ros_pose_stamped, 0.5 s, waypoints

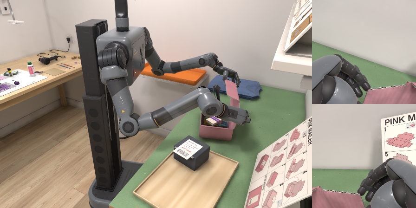R 638 -165 179, 20 74 -64, 97 -26 0, 25, tips 17 26 123, 25 67 124, 6 68 125, -13 40 67. L 634 172 180, 21 -73 -65, -96 -27 0, 27, tips 17 -25 123, 25 -68 125, 6 -68 125, -13 -40 66. Base. Camera 461 -1123 741, -18 86 -49, 98 21 1
right_pose: {position: {x: 0.6378, y: -0.1655, z: 0.1794}, orientation: {x: -0.718, y: -0.552, z: -0.336, w: 0.258}}
right_gripper: {position: 0.0246}
right_thumb: {thumb_x: 0.0170, thumb_y: 0.0263, thumb_z: 0.1233}
right_index: {index_x: 0.0254, index_y: 0.0672, index_z: 0.1244}
right_middle: {middle_x: 0.0056, middle_y: 0.0677, middle_z: 0.1248}
right_ring: {ring_x: -0.0131, ring_y: 0.0404, ring_z: 0.0665}
left_pose: {position: {x: 0.6339, y: 0.1724, z: 0.1797}, orientation: {x: 0.723, y: -0.548, z: 0.335, w: 0.254}}
left_gripper: {position: 0.0269}
left_thumb: {thumb_x: 0.0167, thumb_y: -0.0249, thumb_z: 0.1233}
left_index: {index_x: 0.0255, index_y: -0.0685, index_z: 0.1249}
left_middle: {middle_x: 0.0056, middle_y: -0.0682, middle_z: 0.1249}
left_ring: {ring_x: -0.0131, ring_y: -0.0405, ring_z: 0.0663}
base: {forward: 0.0000, left: 0.0000, turn_left: 0.000}

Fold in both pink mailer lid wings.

right_pose: {position: {x: 0.6405, y: -0.1544, z: 0.1705}, orientation: {x: -0.719, y: -0.548, z: -0.341, w: 0.258}}
right_gripper: {position: 0.0248}
right_thumb: {thumb_x: 0.0169, thumb_y: 0.0254, thumb_z: 0.1238}
right_index: {index_x: 0.0253, index_y: 0.0680, index_z: 0.1247}
right_middle: {middle_x: 0.0056, middle_y: 0.0676, middle_z: 0.1248}
right_ring: {ring_x: -0.0133, ring_y: 0.0404, ring_z: 0.0660}
left_pose: {position: {x: 0.6373, y: 0.1616, z: 0.1705}, orientation: {x: 0.725, y: -0.545, z: 0.340, w: 0.248}}
left_gripper: {position: 0.0275}
left_thumb: {thumb_x: 0.0168, thumb_y: -0.0246, thumb_z: 0.1233}
left_index: {index_x: 0.0253, index_y: -0.0685, index_z: 0.1249}
left_ring: {ring_x: -0.0132, ring_y: -0.0405, ring_z: 0.0662}
base: {forward: -0.0001, left: 0.0000, turn_left: 0.000}
